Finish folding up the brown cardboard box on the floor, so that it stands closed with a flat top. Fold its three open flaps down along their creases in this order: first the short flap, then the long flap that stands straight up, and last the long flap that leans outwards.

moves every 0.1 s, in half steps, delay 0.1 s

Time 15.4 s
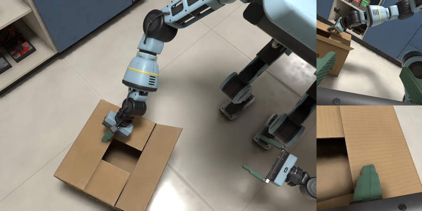C564 R453771341440571464421454541000e509687419 L590728319418507557554476580110e700701322

R559434461500498500500
R567434458
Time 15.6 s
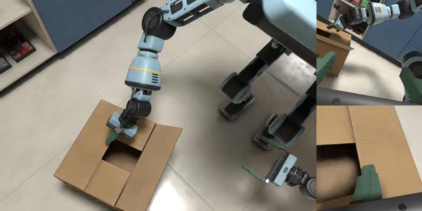C564 R461763336440571463421455541000e508686422 L590728319418507557554476580110e700701322

R575440454500498500500
R578446452
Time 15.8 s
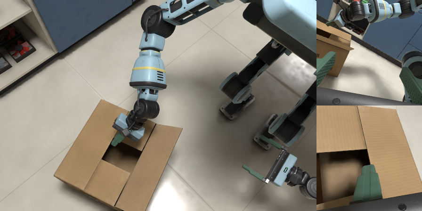C564 R469756331441571463420455540000e507685422 L590728319418507557554476580110e700701322

R582452449500498500500
R586460447
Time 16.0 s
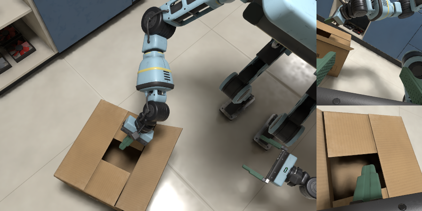C564 R478750325441571462420455540000e508687419 L590728319418507557554476580110e700701322

R588468449500498500500
R592474448
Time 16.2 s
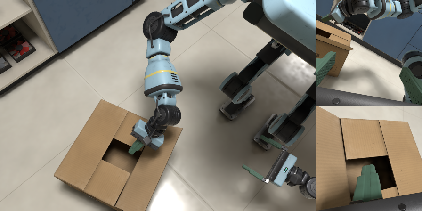C564 R486748321441571462420455539000e509688417 L590728319418507557554476580110e700701322

R592484450498498500500
R594496450498496500500
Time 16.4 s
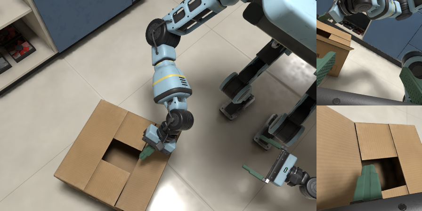C564 R498745314441571461420455539000e514692409 L590728319418507557554476580110e700701322

R595514454
R591526459500498500500
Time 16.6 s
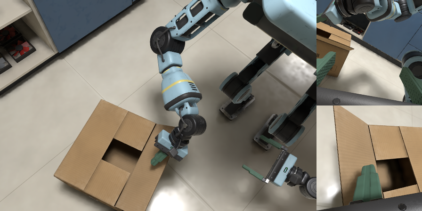C564 R506745310442571460419455538000e516693407 L590728319418507557554476580110e700701322

R576538468500496500500
R554546478
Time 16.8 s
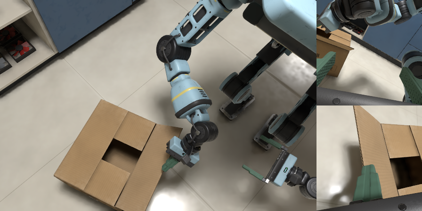C564 R516749306442571460419455537000e521696401 L590728319418507557554476580110e700701322

R533548489
R514544499500498500500
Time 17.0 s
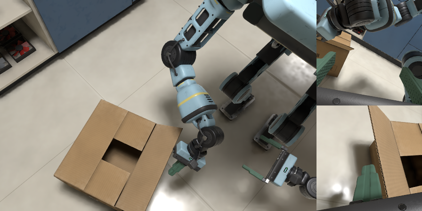C564 R521755304442571459419455537000e527700397 L590728319418507557554476580110e700701322

R496540506
R483536511
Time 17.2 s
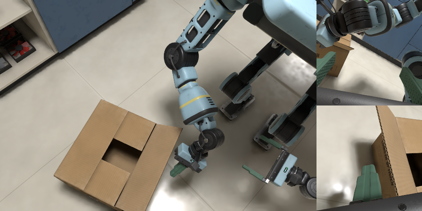C564 R521760304443571459418455536000e528700397 L590728319418507557554476580110e700701322

R469528515
R463518517498498500500
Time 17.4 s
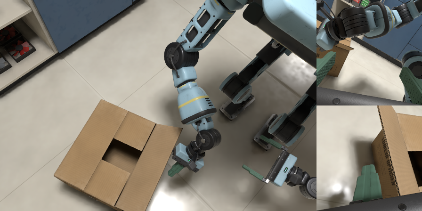C564 R519763305443571459418455536000e528700397 L590728319418507557554476580110e700701322

R465494517
R467470515500500500500
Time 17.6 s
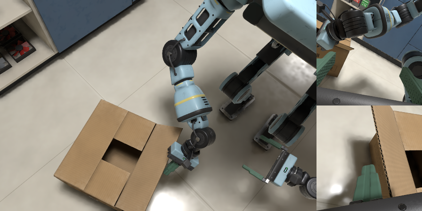C564 R515764307443570458418455536000e527700399 L590728319418507557554476580110e700701322

R457448518
R444440525502502500500
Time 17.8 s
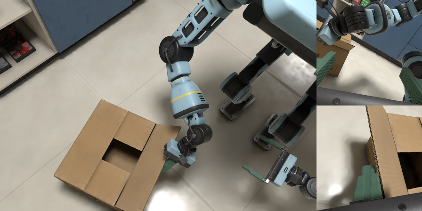C564 R511759309443571458418455536000e524698402 L590728319418507557554476580110e700701322

R432448532504502502500
R427462534
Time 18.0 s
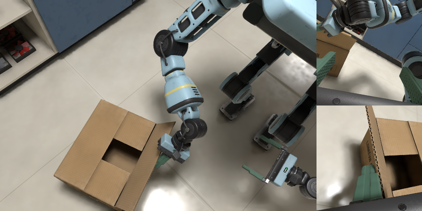C564 R505753312442571459419454536000e519695406 L590728319418507557554476580110e700701322

R419476537502502502500
R413490539502502502500
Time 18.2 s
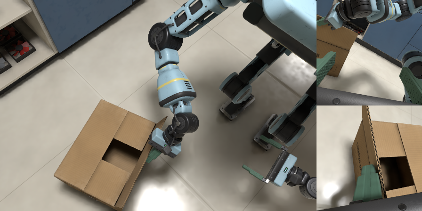C564 R494749317441571460419453536000e512690412 L590728319418507557554476580110e700701322

R411508539504502502500
R413524539
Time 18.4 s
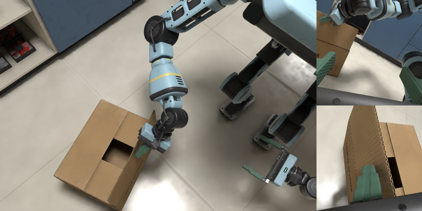C564 R487749320441571461420452536000e510689414 L590728319418507557554476580110e700701322

R421542537502502502500
R432558534502502504500
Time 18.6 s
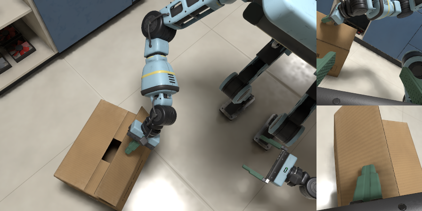C564 R477752324440571463420452536000e508686417 L590728319418507557554476580110e700701322

R448572526
R463576519502502502500
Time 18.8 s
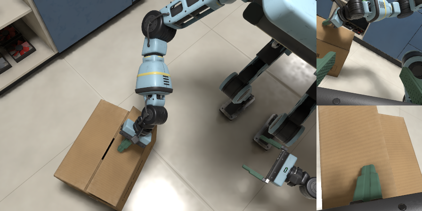C564 R470759328439570464421450536000e508686417 L590728319418507557554476580110e700701322

R479566512504502502500
R490548505
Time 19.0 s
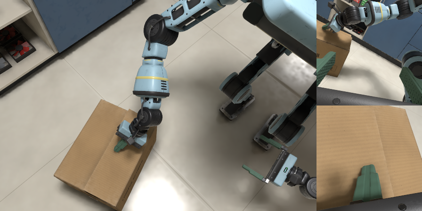C564 R466769330438571465422449536000e511690414 L590728319418507557554476580110e700701322

R496526502
hold
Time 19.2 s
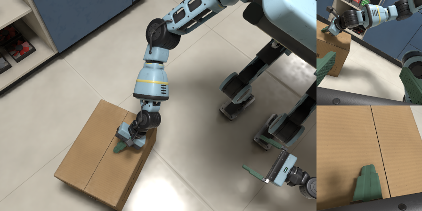C564 R465771330438570465422449536000e512690412 L590728319418507557554476580110e700701322

hold
R502476502
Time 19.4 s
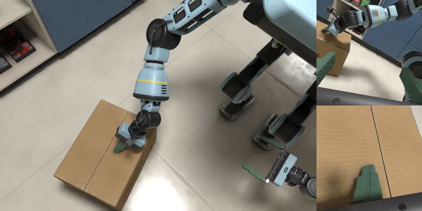C564 R465771330438570465422449536000e512690412 L590728319418507557554476580110e700701322

R508442505
R515414507
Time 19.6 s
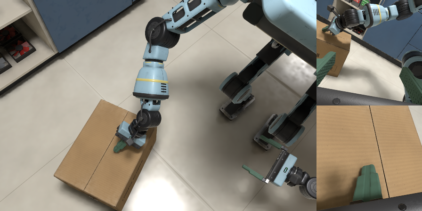C564 R466768330438571465422449536000e511690414 L590728319418507557554476580110e700701322

R525406514500500500540
R536406519500500500540
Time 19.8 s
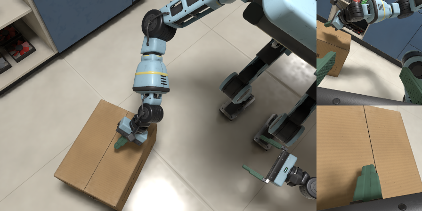C564 R469755332438570465422449536000e507684421 L590728319418507557554476580110e700701322

R544414525500500500540
R544432525500500500540
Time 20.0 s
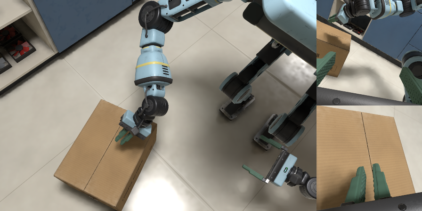C564 R472747334438570465422449536021e505683424 L590728319418507557554476580110e700701322

R538452521500500500540
R523474512500500500540
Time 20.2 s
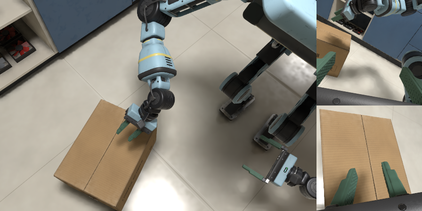C564 R477741336438570465422449536049e504680428 L590728319418507557554476580110e700701322

R508492503500500500540
R500500500500500500539
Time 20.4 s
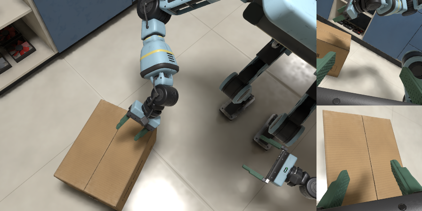C564 R479739338438570465422449536078e504679430 L590728319418507557554476580110e700701322

hold
hold
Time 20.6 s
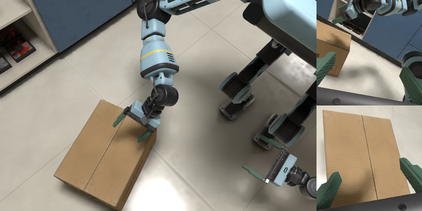C564 R479739337438570465422449536107e504679430 L590728319418507557554476580110e700701322

hold
hold
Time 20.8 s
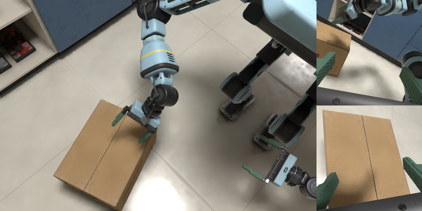C564 R479739337438570465422449536110e504679430 L590728319418507557554476580110e700701322

hold
hold
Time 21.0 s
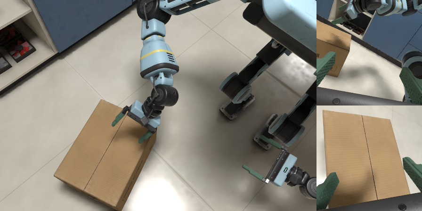C564 R479739337438570465422449536110e504679430 L590728319418507557554476580110e700701322

hold
hold
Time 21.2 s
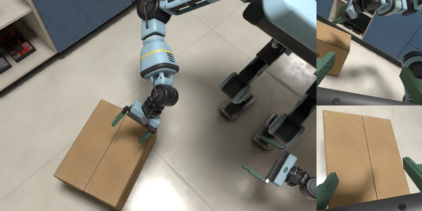C564 R479739337438570465422449536110e504679430 L590728319418507557554476580110e700701322

hold
hold
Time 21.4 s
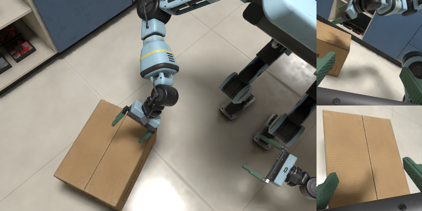C564 R479739337438570465422449536110e504679430 L590728319418507557554476580110e700701322

done
